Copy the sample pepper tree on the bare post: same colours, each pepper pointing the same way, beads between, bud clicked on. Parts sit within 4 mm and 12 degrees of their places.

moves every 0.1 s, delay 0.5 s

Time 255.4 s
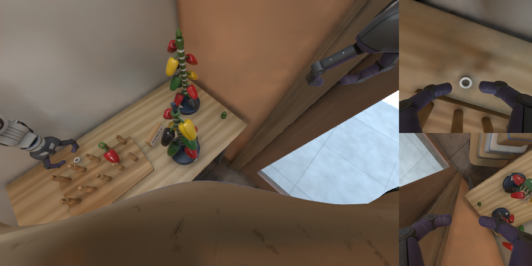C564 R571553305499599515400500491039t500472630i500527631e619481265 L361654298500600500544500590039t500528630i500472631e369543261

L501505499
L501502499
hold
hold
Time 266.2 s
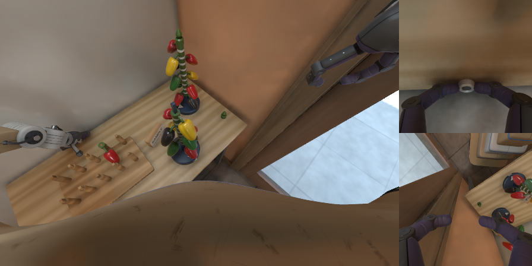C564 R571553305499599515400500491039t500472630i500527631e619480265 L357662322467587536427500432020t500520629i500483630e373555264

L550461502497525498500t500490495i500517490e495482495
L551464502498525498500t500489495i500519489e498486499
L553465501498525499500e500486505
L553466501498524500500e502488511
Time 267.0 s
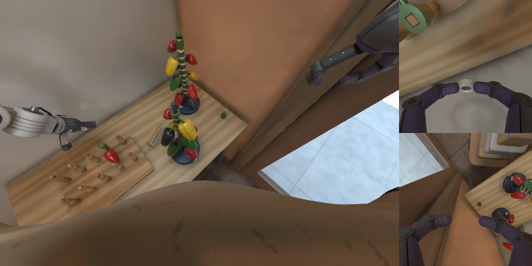C564 R571553305499599515400500491039t500472630i500527631e619481265 L387631324489590543403500476019t500520630i500484631e366540255

L554465498500521499500
L554464496500520500500e518478528
L553464494500519500500
L551463492500518499500
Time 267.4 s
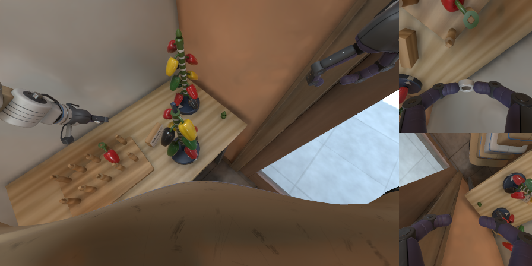C564 R571553305499599515400500491039t500472630i500527631e619480265 L412615325505590543401499513019t500520630i500484631e369534263

L550463489500518499500
L550463485501518499500
L550463483501517498500
L548464482501517498500
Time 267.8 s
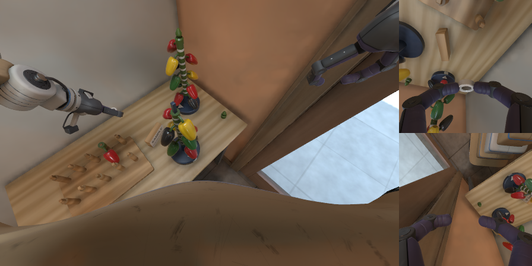C564 R571552305499599515400500491039t500472630i500527631e619480264 L435600323517590540409499541019t500520630i500484631e376524274

L549464480501517498500e528473514
L549466481501516498500e529472512
L546472484501514498500
L542480487501512498500
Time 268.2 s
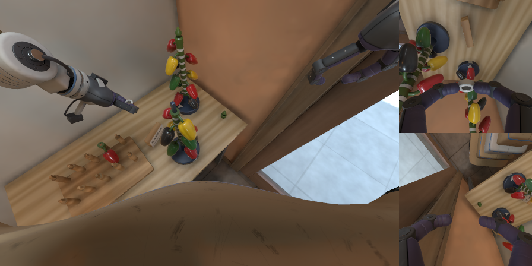C564 R571552305499599515400500491039t500472630i500527631e618480264 L456584318528589535422500563019t500520630i500484631e385514282

L532490494500508498500
L522497499
L510500500
L502500499
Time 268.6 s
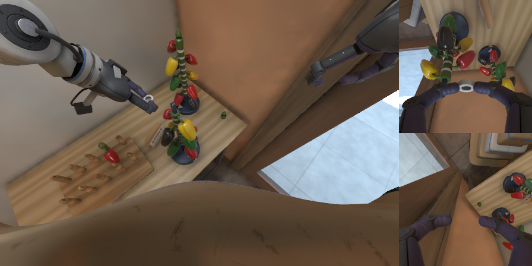C564 R571553305499599515400500491039t500472630i500527631e619480265 L475573311537588530437500578019t500520630i500484631e395505287

hold
L499499499
hold
L499501499500500499500
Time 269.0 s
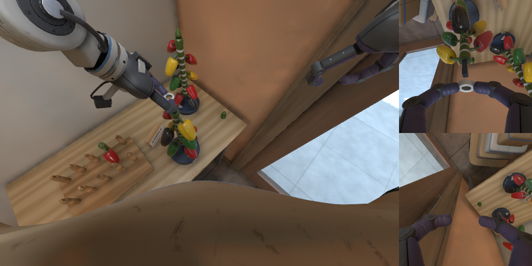C564 R571553305499599515400500491039t500472630i500527631e618480265 L487569309541588526445500583019t500520630i500484631e406502291

L499504498
L499505498500500498500
L499505499
L499504499500500499500
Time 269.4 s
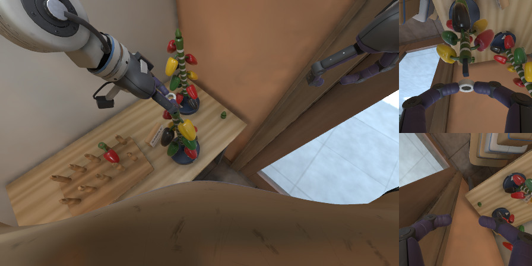C564 R571553305499599515400500491039t500472630i500527631e619481265 L487569309541587527445500583019t500520630i500484631e406502292

L500504498
L500505498t500489495i500519488
L500504499
L499502499
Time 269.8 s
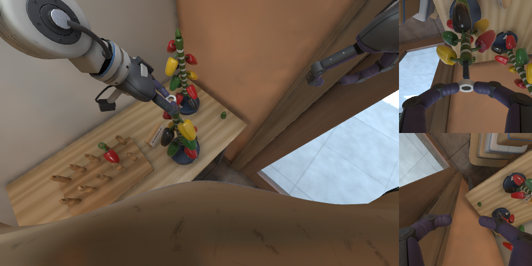C564 R571553305499599515400500491039t500472630i500527631e618481265 L487572309543586526445502583019t500520630i500484631e405504292

hold
hold
hold
hold
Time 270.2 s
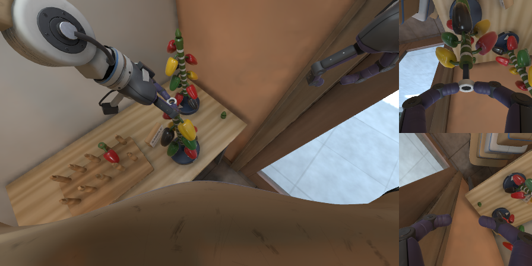C564 R571553305499599515400500491039t500472630i500527631e618481265 L487574309543586526445502583019t500520630i500484631e405506293

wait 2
L499499498
hold
L499499499
hold
L499500499
L499508498
L499515498
L499516499
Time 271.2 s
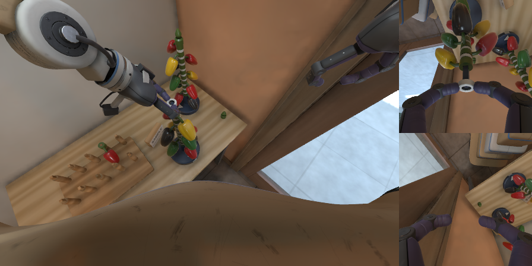C564 R571553305499599515400500491039t500472630i500527631e618481265 L487575309543586526445502583019t500520630i500484631e404506293

L499513499
L499509498
L499506498
hold
hold
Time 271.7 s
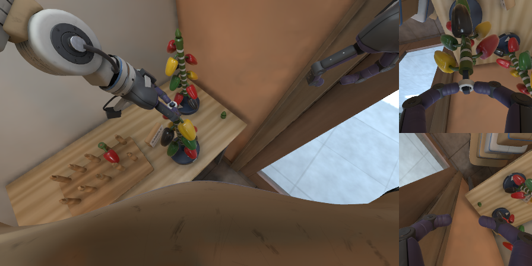C564 R571553305499599515400500491039t500472630i500527631e618481265 L487579309543586526445502583019t500520630i500484631e405510295

hold
Lt500495498i500511494
Lt500501500i500501500
Lt500502500i500498500
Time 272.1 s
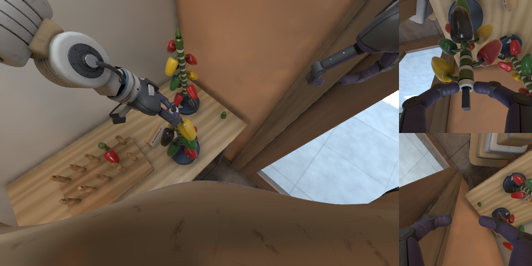C564 R571553305499599515400500491039t500472630i500527631e618481265 L487583309543586526445502583019t500520630i500484631e405513295

Lt500504500i500496500
Lt500509500i500489500
hold
Lt500504500
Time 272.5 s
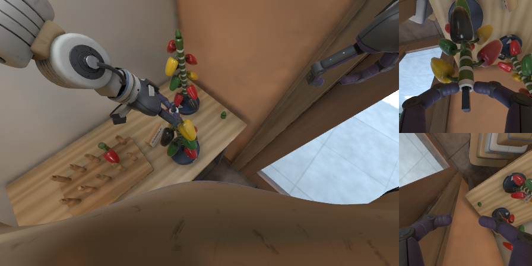C564 R571553305499599515400500491039t500472630i500527631e618481265 L487583309543586526445502583020t500520630i500484631e405512295

hold
L495495496t500499500i500500499
L488488492t500499500
L477491495499498501500
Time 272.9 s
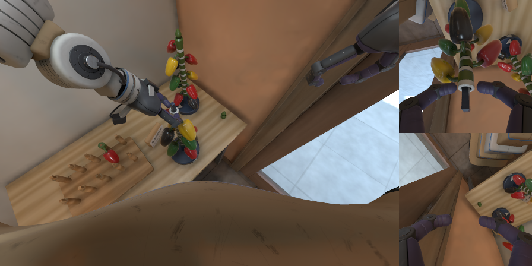C564 R571553305499599515400500491039t500472630i500527631e618481265 L487583309543586526445502583033t500527630i500477631e405512295

L466504504498493503500e476501487
L460519513496489504500e478510489
L460531520496486505500
L460540520496485505500
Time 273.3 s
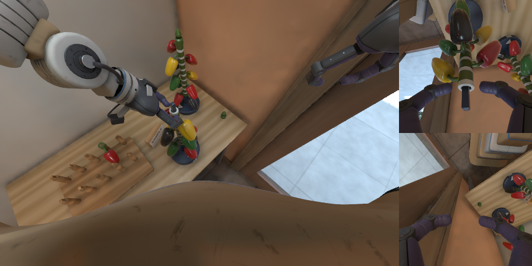C564 R571553305498599515400500491039t500472630i500527631e618481265 L485581307543586526445502583039t500529630i500473631e402511294

L460541515497485505500
L457540508498485504500
L455538500499485502500
L453536493500485501500
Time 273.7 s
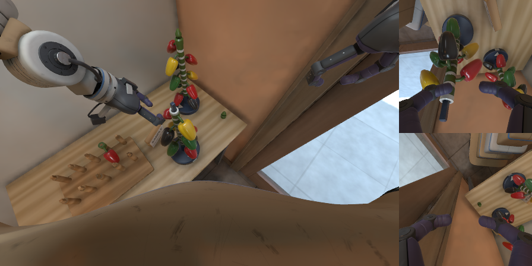C564 R571553305498599515400500491039t500472630i500527631e619481265 L469589313534590528433503574039t500528630i500473630e393515290

L452532488501485501500
L449528484502485500500e469516459
Re498500502 L449524481503485500500e468514450
L449520479504485499500e470512442
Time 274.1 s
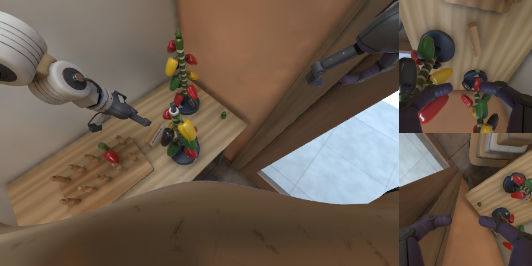C564 R571553305498599515400500491039t500472630i500527631e619481265 L453605317524592530420502560039t500528630i500473630e387524287

L446517479505485499500
L449517481505485499500
L456515486505487500500
L467515492505491500500
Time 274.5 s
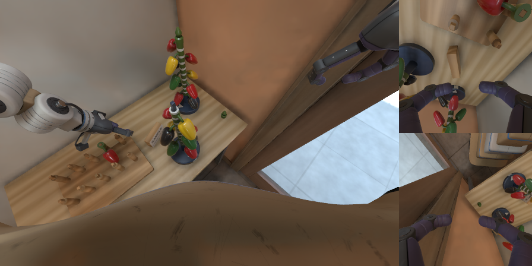C564 R571552304499599515400500491039t500472630i500527631e619480264 L429619312516592536407501538039t500528630i500473630e370535266

L482514498503495500500
L493510501502498500500
L499504501501499500500
hold
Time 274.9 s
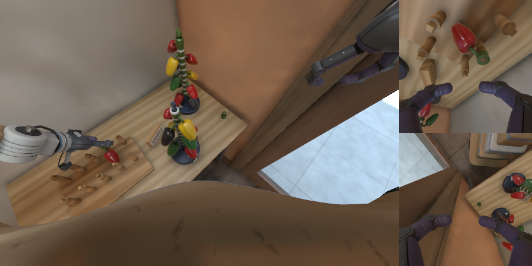C563 R571553305499599515400500491039t500472630i500527631e619481265 L407628305508589545402500517039t500528630i500473630e362538242

hold
hold
hold
L502499500
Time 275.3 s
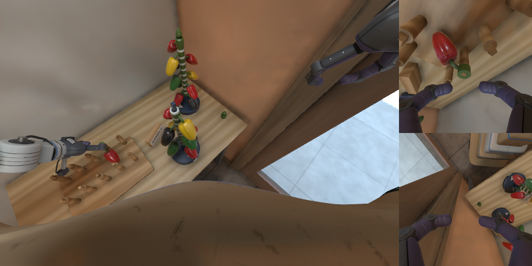C564 R571553305499599515400500491039t500472630i500527631e619481265 L401632305506588548401500513039t500528630i500473630e362539239

hold
L502498499
hold
hold
hold
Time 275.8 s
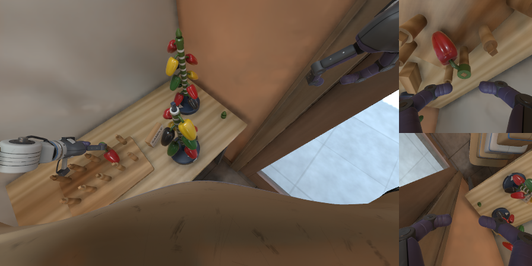C563 R571553305499599515400500491039t500472630i500527631e619481265 L402632305506587548401500512039t500528630i500473630e362539239

L501508505
L502518509
L502519508
L501515503
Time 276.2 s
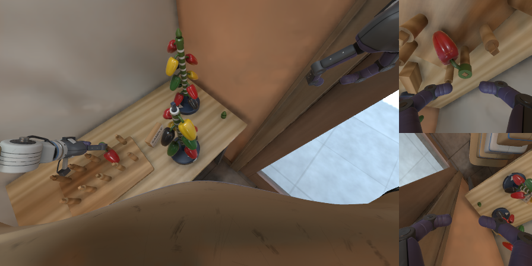C564 R571553305499599515400500491039t500472630i500527631e619481265 L402632305506587548401500512039t500528630i500473630e362539239

L501511499
L501507499
L500502499
hold
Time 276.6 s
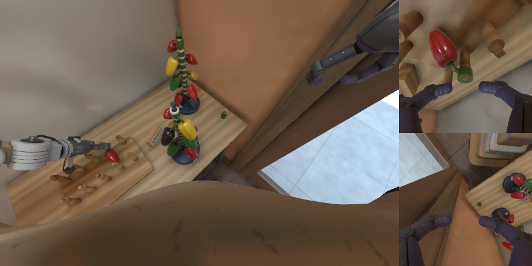C564 R571553305499599515400500491039t500472630i500527631e619481265 L402638308506588548401500512039t500528630i500473630e363542245

hold
Lt500488500i500511500
Lt500495499i500507498
Lt500498500i500503500
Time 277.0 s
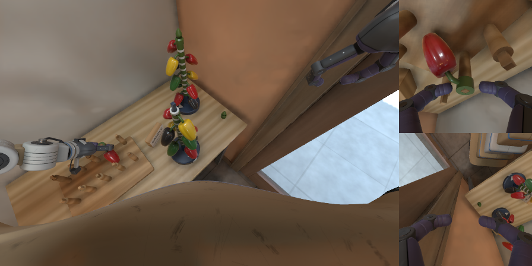C564 R571553305499599515400500491039t500472630i500527631e619481265 L402642308506588548401500512039t500528630i500473630e364543247

Lt500499500
Lt500499500
Lt500497500
L501499499t500496500
Lt500496500
